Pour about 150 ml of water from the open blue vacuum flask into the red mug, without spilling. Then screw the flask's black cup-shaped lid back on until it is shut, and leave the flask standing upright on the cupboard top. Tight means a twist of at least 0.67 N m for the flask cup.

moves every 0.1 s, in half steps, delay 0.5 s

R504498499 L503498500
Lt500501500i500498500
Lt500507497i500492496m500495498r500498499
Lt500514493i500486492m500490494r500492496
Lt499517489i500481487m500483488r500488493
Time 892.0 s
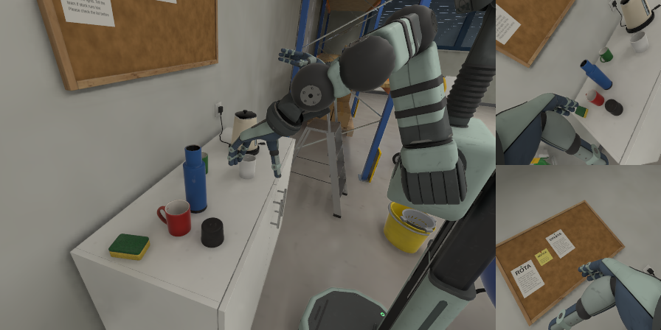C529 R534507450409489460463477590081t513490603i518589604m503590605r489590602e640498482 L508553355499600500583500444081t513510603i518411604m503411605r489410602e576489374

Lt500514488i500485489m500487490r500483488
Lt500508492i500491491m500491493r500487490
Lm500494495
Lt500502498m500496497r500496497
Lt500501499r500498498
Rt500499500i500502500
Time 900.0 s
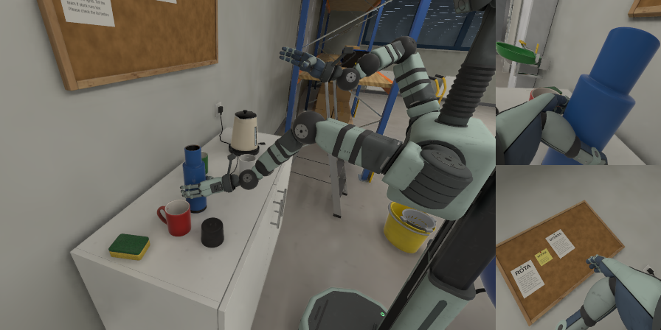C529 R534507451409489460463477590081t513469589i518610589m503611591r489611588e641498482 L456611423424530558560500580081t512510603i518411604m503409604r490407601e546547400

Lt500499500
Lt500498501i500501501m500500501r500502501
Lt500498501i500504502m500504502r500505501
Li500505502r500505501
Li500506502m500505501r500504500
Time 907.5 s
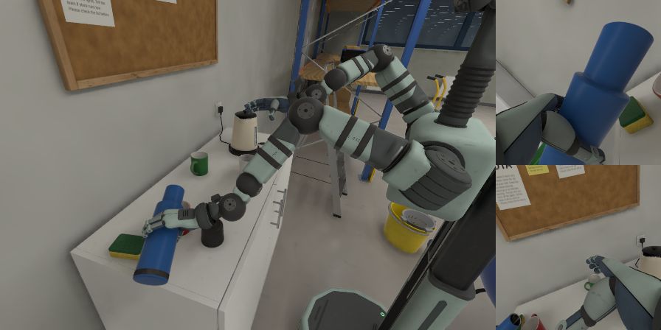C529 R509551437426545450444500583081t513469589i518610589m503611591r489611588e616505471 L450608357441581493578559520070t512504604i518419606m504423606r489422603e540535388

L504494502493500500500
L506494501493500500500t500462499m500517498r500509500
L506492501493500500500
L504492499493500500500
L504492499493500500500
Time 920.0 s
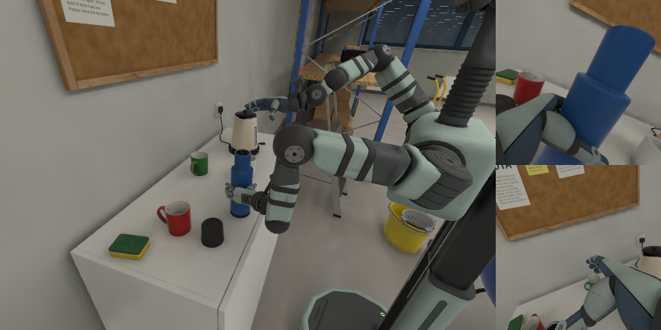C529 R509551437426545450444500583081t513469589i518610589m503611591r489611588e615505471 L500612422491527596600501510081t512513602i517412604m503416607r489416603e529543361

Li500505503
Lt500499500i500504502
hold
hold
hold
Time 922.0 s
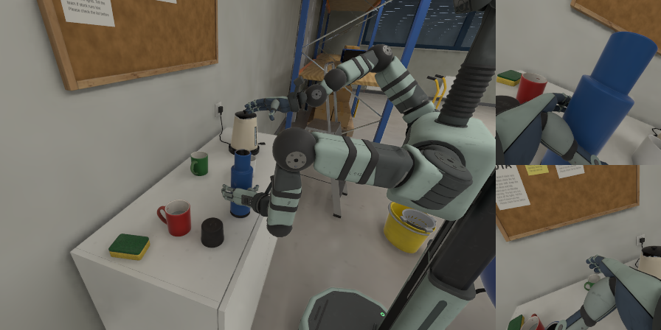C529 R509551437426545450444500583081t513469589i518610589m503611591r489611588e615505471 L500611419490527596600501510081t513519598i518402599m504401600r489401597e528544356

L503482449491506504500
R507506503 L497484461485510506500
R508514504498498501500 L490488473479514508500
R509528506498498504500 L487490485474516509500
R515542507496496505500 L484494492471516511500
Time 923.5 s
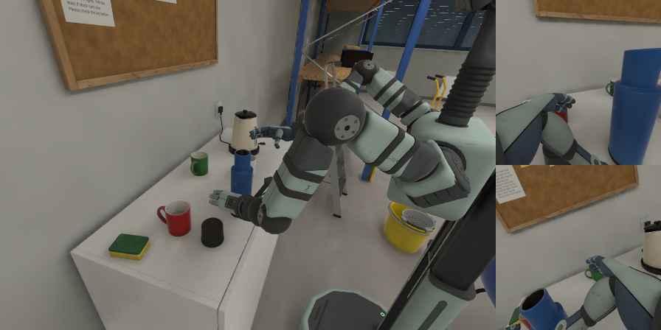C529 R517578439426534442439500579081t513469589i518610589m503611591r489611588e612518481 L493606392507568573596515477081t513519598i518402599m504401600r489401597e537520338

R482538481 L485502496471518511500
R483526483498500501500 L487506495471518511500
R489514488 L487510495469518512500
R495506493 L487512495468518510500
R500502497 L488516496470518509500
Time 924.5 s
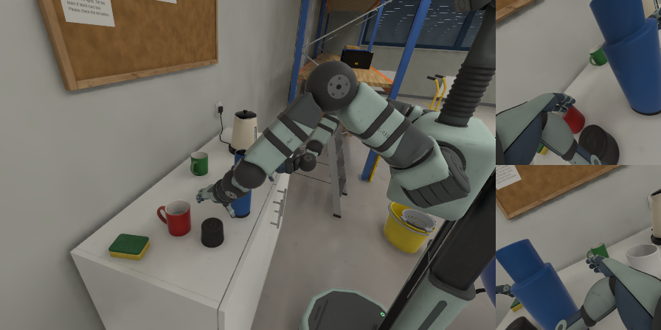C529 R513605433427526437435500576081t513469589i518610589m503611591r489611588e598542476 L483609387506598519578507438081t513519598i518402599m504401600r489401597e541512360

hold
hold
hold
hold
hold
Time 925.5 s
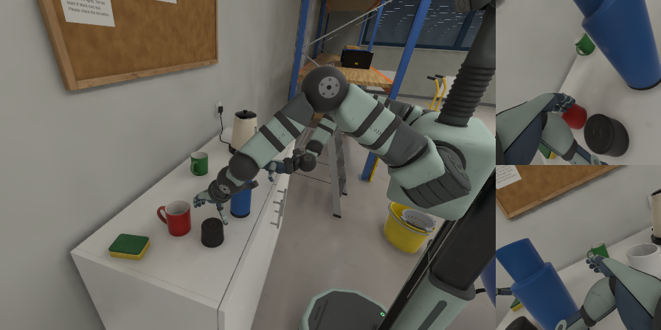C529 R513606433427526437435500576081t513469589i518610589m503611591r489611588e598543476 L480613385500600500570500429081t513519598i518402599m504401600r489401597e541515368

R493504490t500506506i500493506m500492506r500492506 L503508500t500496502i500504502m500506503r500505503
R482508481t500510508i500490508m500489508r500489508 L500518500i500504502
R474512474t500510507i500489508m500489508r500489508 L498526501t500497502i500503502m500505503r500505503
R471512469t500507505i500488508m500489507r500489507 L500532500i500502502r500504502
R469508470t500505503i500494504m500495503r500495503 L501534502t500498501i500502502
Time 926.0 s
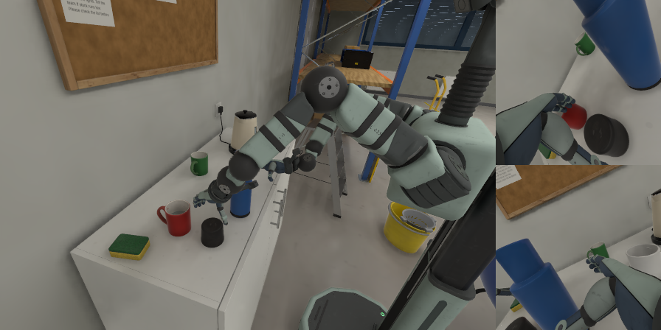C529 R513606433427526437435500576081t513469589i518610589m503611591r489611588e598543476 L480613385500600500570500429081t513519598i518402599m504401600r489401597e541515368

R470504472t500504502i500494503m500495502r500495503 L503534500t500497502i500504503
R473502472t500505502 L503532500t500496501i500503501m500502500
R475502476t500502501i500495502m500497501r500498501 L503528500t500486503i500508502m500505500
R478502479t500511503i500488504m500493502 L503524500t500497501i500502501m500501500
R485500486t500496498i500501500m500500501 L504516499t500502500i500497499m500499500
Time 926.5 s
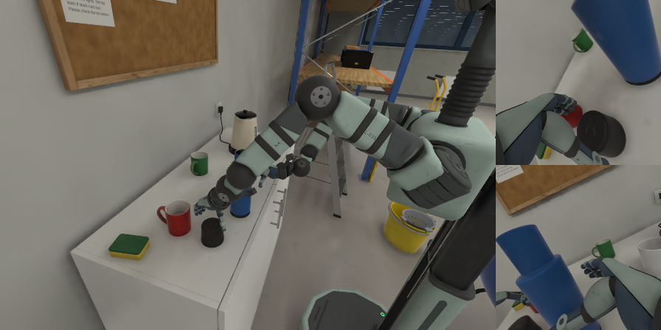C529 R505608426427526437435500576081t513481599i518596601m503595602r489596599e595548472 L479620385500600500570500429081t513515601i517406602m504409605r490408601e538520368

R494498492t500499500i500504499m500502500 L504508499
Rt500497500i500506498 Lt500503499
R502498499 Lt500501500
Rt500502501
R503498500
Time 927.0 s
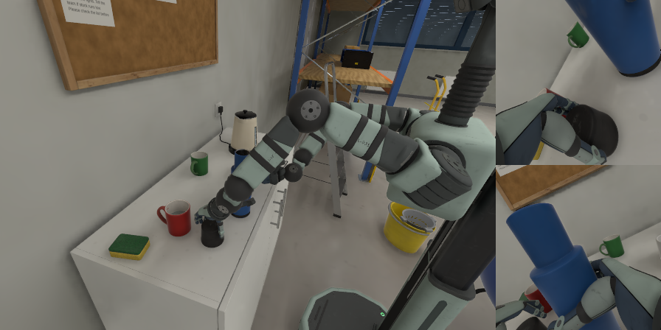C529 R498610419427526437435500576081t513489602i518586605m503589604r489593601e591553465 L479629385500600500570500429081t513507604i517415605m504412605r490409602e535527368

L503498500
Lt500498501i500502501m500502500r500501501
Lt500494501i500505501m500506500r500504501
Rt501500500 Lr500504500
L503496500t500501500i500504501m500506501r500505500
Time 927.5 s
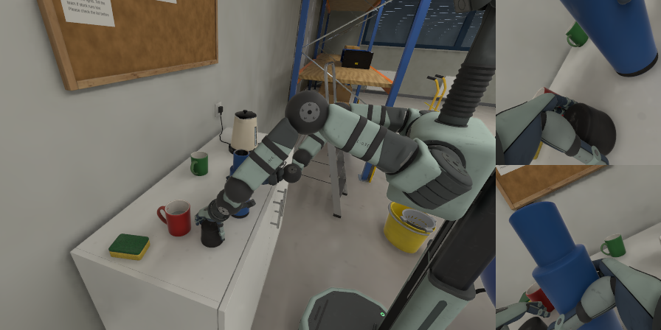C529 R497610419427526437435500576081t512486602i518592603m503592604r489593601e591554464 L479630385500600500570500429081t513512603i517410604m504410605r490409602e534527368

Li500505500m500506500r500505500
Li500506500r500505500
Lm500505500r500505500
Li500505500m500505500r500505500
Li500506500m500501500r500505500
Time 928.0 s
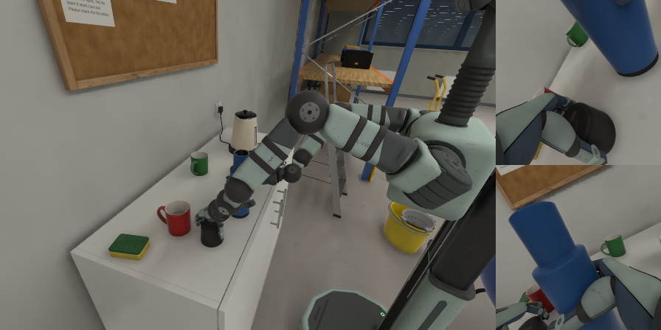C529 R497610419427526437435500576081t513487602i518592603m503592604r489593601e591554464 L479630385500600500570500429079t513506604i517415605m504416605r490413602e534527368

Lt500498500i500501500r500506500
Lt500493502i500502500m500501500r500506500
Lt500489503i500504501m500503500
Lt500492502
Rt500500501 Lt500490503i500509501m500507500r500503500
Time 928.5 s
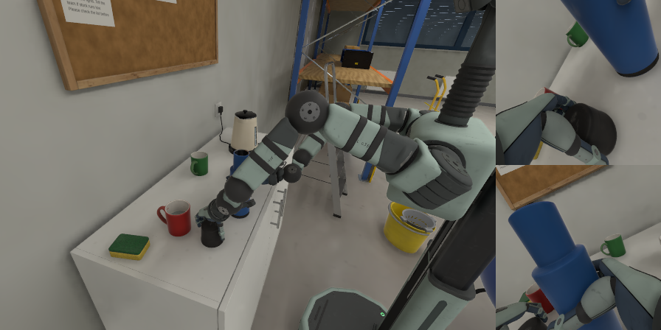C529 R497610419427526437435500576081t513487602i518592603m503592604r489593601e591554464 L479629385500600500570500429077t513511603i517422605m504422605r490421602e534527368

Lt500492502r500502500
Lt499492502i500509500
Lm500506500
hold
hold
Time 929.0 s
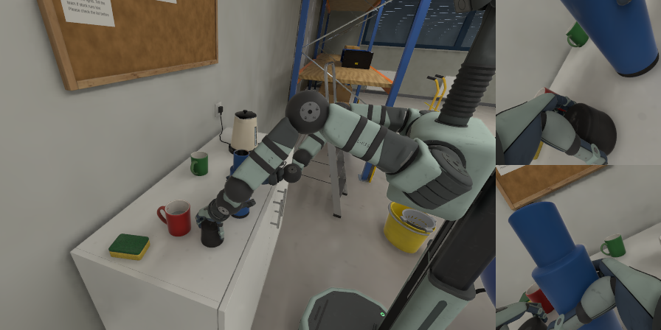C529 R497610419427526437435500576081t513487602i518592603m503592604r489593601e591554464 L479629385500600500570500429073t513507604i517422606m504422605r490427602e534527368

L503500500
hold
hold
Rt500505501i500497501m500496501r500497501
Rt500506502i500495502m500495501r500495501
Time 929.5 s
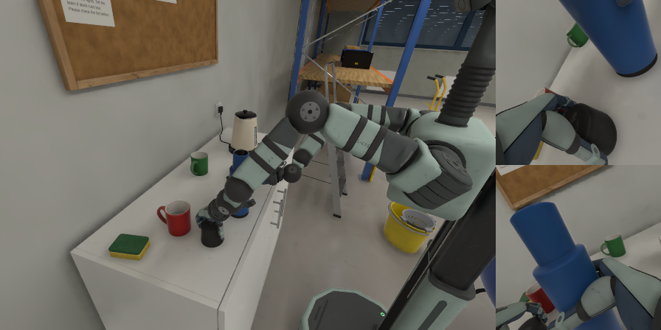C529 R497610419427526437435500576081t513487602i518592603m503592604r489593601e591554464 L479629385500600500570500429074t512509604i518423605m504423606r490427602e534527368

Rt499500500m500495501r500496501
Rt500497499m500496500r500496501
Rt500497499i500503499m500494500r500495501
Rr500494500
Rm500494500
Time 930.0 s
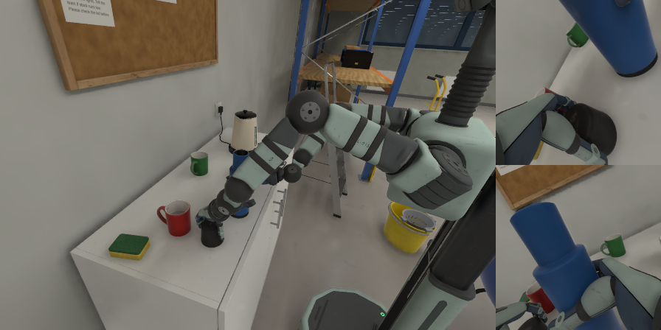C529 R497610419427526437435500576081t513489603i518590603m503591605r490591601e591554464 L479629385500600500570500429074t512509604i518423605m504423606r490427602e534527368

Rm500494500r500496500
Rm500495500r500495500
Rm500495500r500495500
Rt500509503i500495502m500498501r500499500
Rt500528505i500485504m500493500r500497500
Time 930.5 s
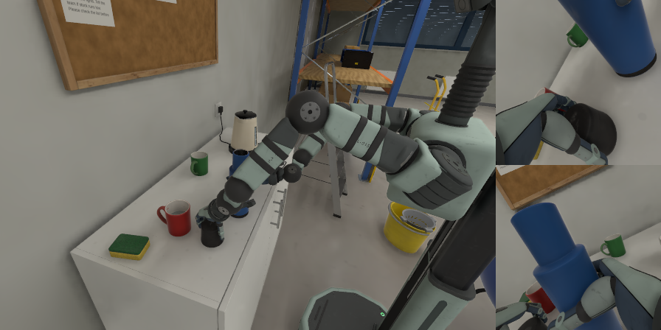C529 R497610419427526437435500576081t513487602i518590604m503583605r490583602e591554464 L479629385500600500570500429074t512509604i518423605m504423606r490427602e534527368

Rt501545501i499476504m500488499r500496500
Rt502547499i499475503m500484498r500491500
Rm500483497r500489500
Rm500482497r500488500
Rt501540497r501489501
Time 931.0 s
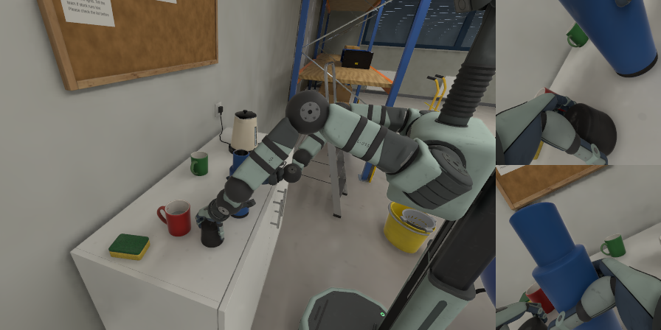C529 R497610419427526437435500576081t513490603i518588604m503577605r490579602e591554464 L479629385500600500570500429074t512509604i518423605m504423606r490427602e534527368

Rr501490501
hold
hold
Rt499539497r501489500
L503500500
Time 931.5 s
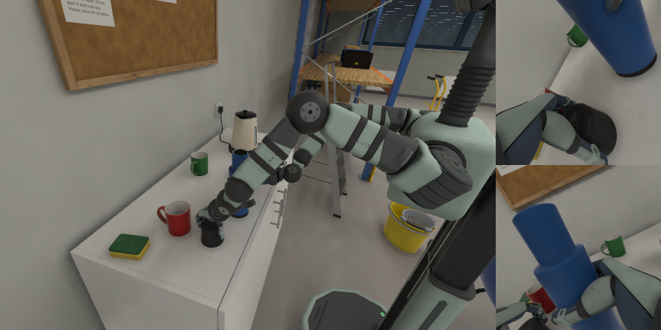C529 R497610419427526437435500576068t514499605i517582606m503577605r489579602e591554464 L479629385500600500570500429074t512509604i518423605m504423606r490427602e534527368

hold
hold
hold
hold
Rt498539498i501482502
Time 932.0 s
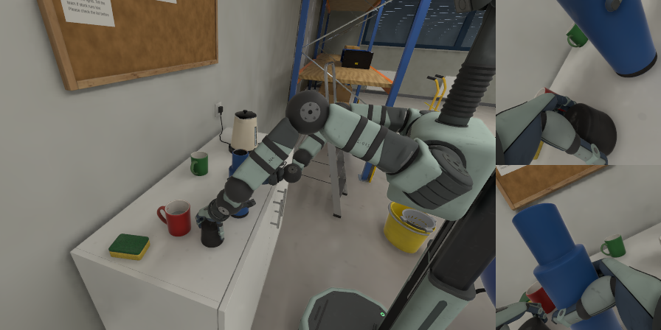C529 R497610419427526437435500576068t514499605i517581606m503577605r490579602e591554464 L479629385500600500570500429074t512509604i518423605m504423606r490427602e534527368

hold
hold
L503494500t501490502i499508500m500505499
L503484500
L503468500
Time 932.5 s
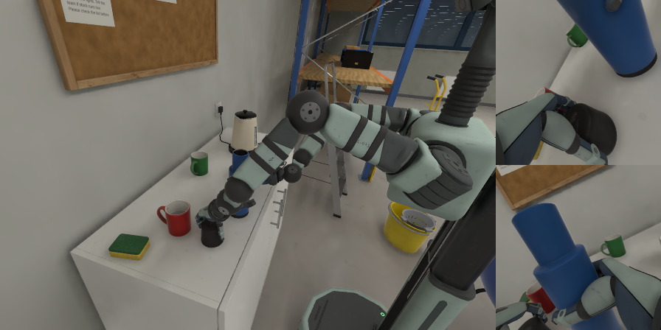C529 R497610419427526437435500576068t513499605i517581606m503577605r490579602e591554464 L479629385500600500570500429074t512509604i518423605m504423606r490427602e534527368

L503450500
L503434500
L504424502t499493502m501505500
L503418505500496500500
L507416510500494500500e538452512
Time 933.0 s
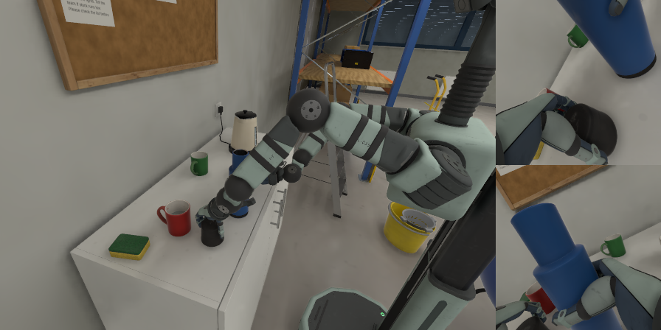C529 R497610419427526437435500576068t513498605i518581606m503577605r490579602e591554464 L479627385500600500570500429071t513507604i517424605m503423605r490427602e535526368

L512412516500488500500
L515408524500482500500
L518404529500478500500
L522402534500474500500
L521400537500472500500
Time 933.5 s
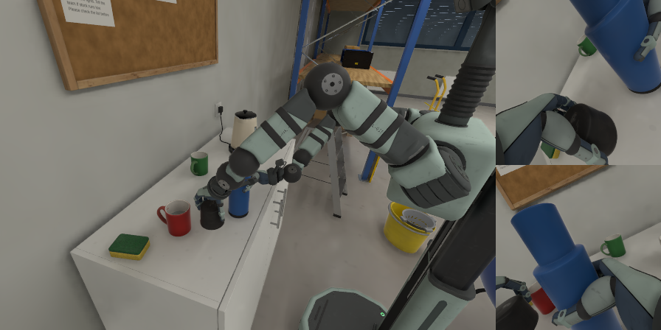C529 R497610419427526437435500576068t513498605i518581606m503577605r490579602e591554464 L479608386500600500572500430073t513509604i517423605m504423605r490427602e542514368

L521402537499472498500
Rt499538498 L520404535499472498500
L521408537498472501500
L526424540498472501500
L529442548500474500500
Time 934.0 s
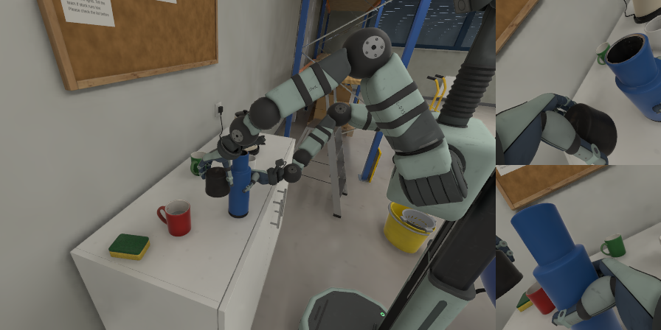C529 R497610419427526437435500576068t513498605i518581606m503577605r490579602e591554464 L483582393500600501584501446074t513509604i517423605m504423605r490427602e559498374

L532466556500476500500
L536486561500476500500e532506528
L536502558500478500500e522504517
L532510548500482500500e510502510
L523516535500488500500e500502507
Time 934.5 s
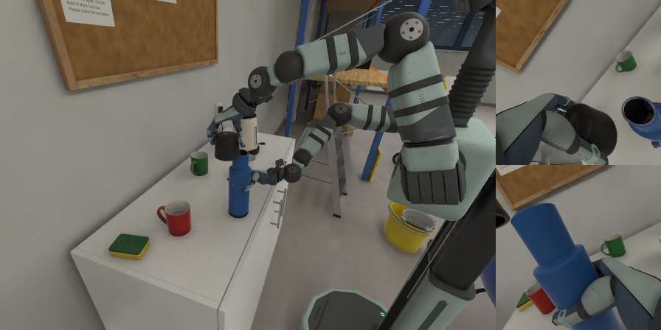C529 R497610419427526437435500576068t513498605i518581606m503577605r490579602e591554464 L489559403500600500596500471074t513509604i517423605m504423605r490427602e578491381

L516516523501492502500e492504503
L510514510t498491502m500505500r501501500e490502500
Ri500483502m501483498r500488501 L504508502e489502498
Le490502500
hold
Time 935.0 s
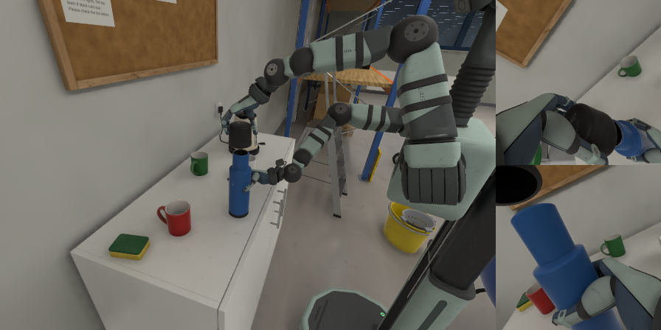C529 R497610419427526437435500576068t513498605i518581606m503577605r490579602e591554464 L498558418500600500600500491074t513509604i517423605m504423605r490427602e587491387

Rr500490500
hold
Lt501492502
R502500499 L503500498
R502502499 L503504498e487500495
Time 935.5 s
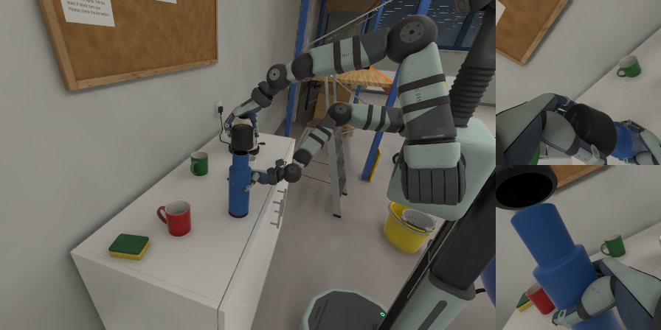C529 R497610419427526437435500576068t513498605i518581606m504577606r490579603e591554464 L499561420499600500600501493073t512508604i517424605m504423606r490427602e586491386

L500508497e481500491
L498512494e481502494
L499516496e483504497
L500518497e483504497
L503518498e483504497
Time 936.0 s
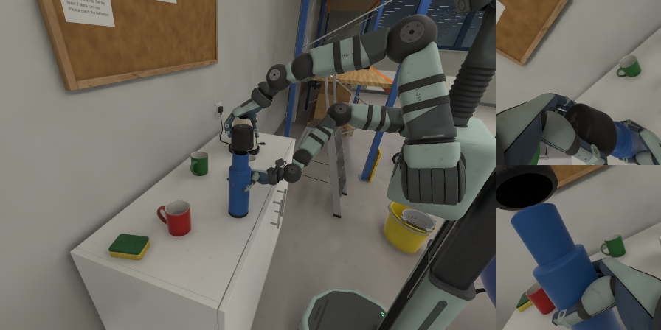C529 R497610419427526437435500576068t513498605i518581606m504577606r490579603e591555464 L499561420499600500600501493072t512508604i517424605m504423606r490427602e586491386

L502516499e484504499
L502516499e485506503
L503514500
L503510500
L503506500
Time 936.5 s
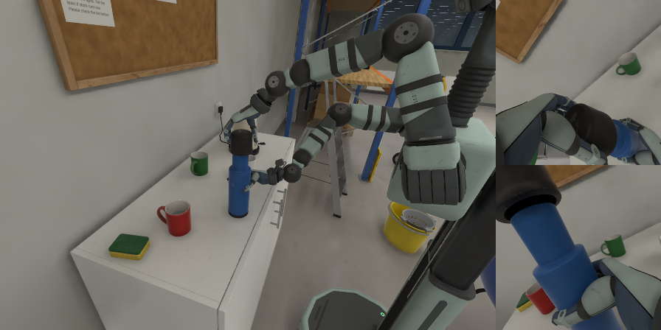C529 R497610419427526437435500576068t513498605i518581606m504577606r490579603e591555464 L498565420499600500600501493072t513508604i517424605m504423606r490427602e583491384

Rt500537499i499483502m499483498r500489500
R504502499
hold
hold
L502502499t500490502i499509500m500506499
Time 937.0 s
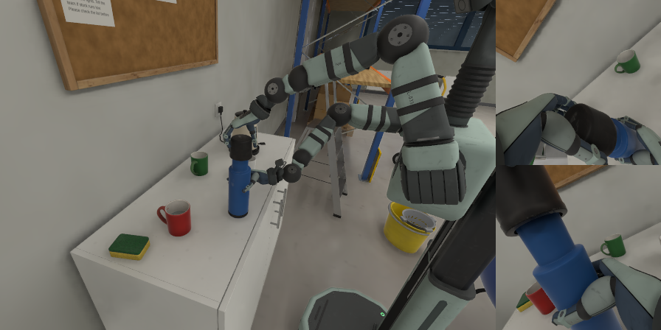C529 R497610419427526437435500576068t513498605i518581606m504577606r490579603e591555464 L498570419499600500600501493072t513508604i517423605m504423606r490427602e581492384

L502508499t500482503i499513500m500508499r500502500
L502516499t500478503i499516500m500509499r500503500
L501524502
L501528502m501509499r500504500
L500526500m501510499e478510501
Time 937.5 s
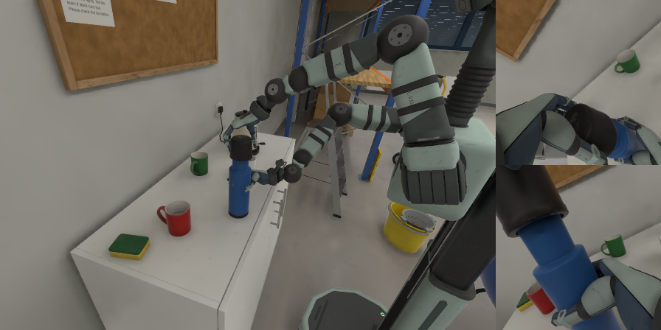C529 R497610419426526437435500576069t513497605i517581606m503576606r489578603e591555464 L498570419499600500600501493072t513508604i517424605m504423606r490427602e580492384

Rt499537499r501489500 L502520499e478506496
L502514499e480506497
L502508499
L503504500
hold
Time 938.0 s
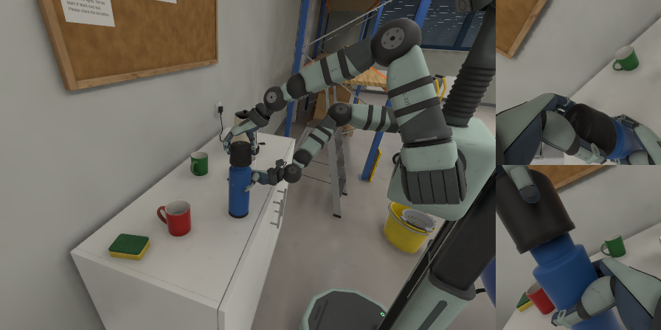C529 R497610419426526437435500576069t513497605i517581606m503576606r489578603e591555464 L498576419499600500600501493069t513505605i517424605m504424605r490428602e578493386

hold
hold
L503502500500516497500
R501502502500498500500t497537499r500489501 L503502500499534498500t498481502i500516499
R500502500500496500500 L502502499500546500500
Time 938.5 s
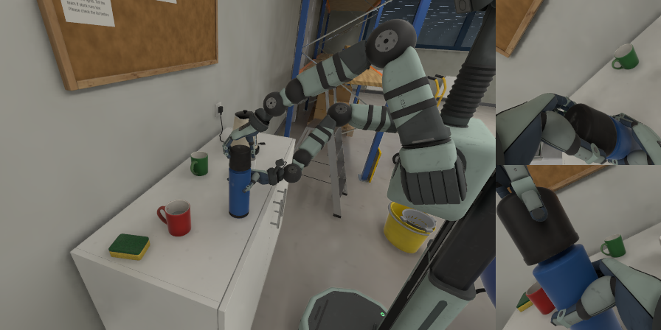C529 R497610419427526437435500576069t514497605i517581606m503576606r490578603e591555464 L498579419499600500600501493069t513505604i517424605m504424605r489428602e575494384

R500502500500496500500 L504502499502554499500
R500504500500496500500 L503500498502562499500
R501502502500496500500 L503500498500568500500
R501502502500496500500 L503500498499572498500
R501502502500494500500 L503500498499576498500
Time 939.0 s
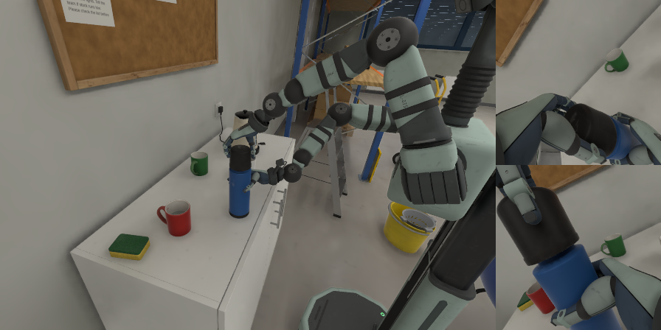C529 R497610419427526437434500575069t514497605i517581606m503576606r489578603e591555464 L498579420499600500597501477069t512505604i517424605m504424605r489428602e574493382

R501502502500494500500 L503500498500578500500
R501504504500494500500 L503500498500578500500t500482503
Rt496537499i500484502r501490500 L503500498500578500500
R502502503500496500500 L503500498500576500500
R502502503500494500500 L503500498500574500500
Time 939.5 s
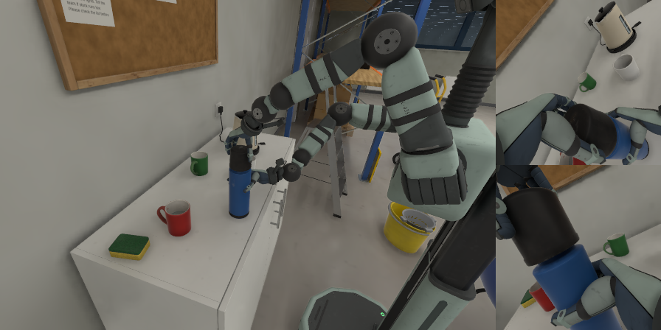C529 R497610418430526434431500573069t513497605i517581606m503576606r489578603e591554464 L499579419500600501564500423068t512505604i518424605m504424605r489428602e565493369

R502502503500494500500 L502500499498570501500
R502502503500496500500 L502500499498564501500
R502502503500496500500 L503500498500558500500
L500500497500548500500
R504502502500498500500 L500500497498538501500
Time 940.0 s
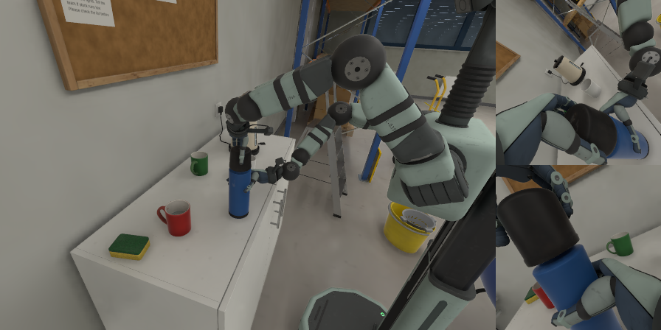C529 R497610418433526430428500569069t513497605i517581606m503576606r490578603e591554465 L499579419500600501495501400071t512507604i518424605m504423605r489428602e550502361

L502500499497522500500
Lt499482503i499518500
hold
hold
L503498500t499490502i499509500m500506500r501502500
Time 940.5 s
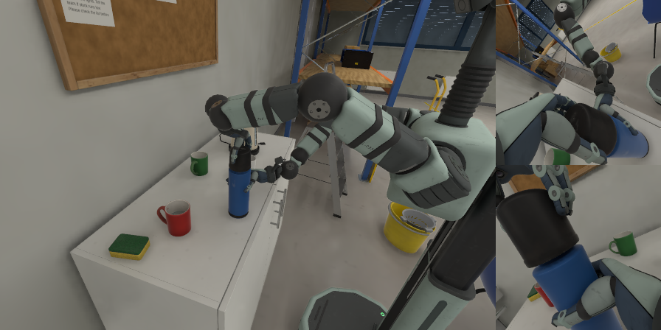C529 R497609418435526428426500567069t512497605i518581606m503576606r490578603e591554465 L499579418500600501443501418071t513506604i518423605m504423605r489427602e538518360

Lt500499500i500501500m500501500r500501500
Lt500500499i500499500m500499500r500499500
L504496502t500501500
L504492502t500501499r500499500
L504486502t500502499i500499500m500499500r500499500
